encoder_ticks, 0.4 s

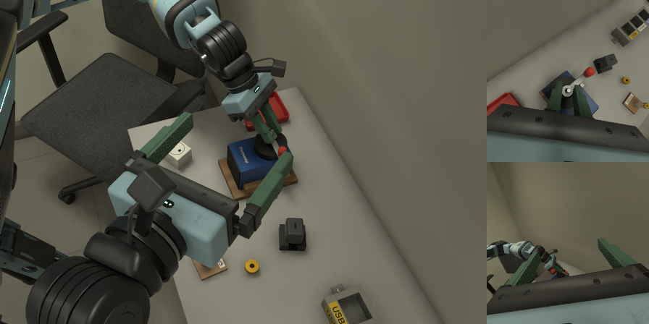R joints 72 36 -15 136 -111 64 12, 438 -102 496, 57 82 -7, 82 -56 12, 110. L joints 85 56 -76 111 -119 54 24, 542 209 133, 48 -34 -81, -57 -82 1, 20. Torso joints 461. Base. Camera 417 -403 884, 7 58 -81, 100 -6 4
2864,2455,1873,3591,784,2779,2183,110,3014,2684,1178,3315,696,2668,2323,20,461,0,0,2048

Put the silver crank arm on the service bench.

2864,2455,1873,3591,784,2778,2183,110,3040,2689,1195,3330,726,2701,2320,7,461,0,0,2048
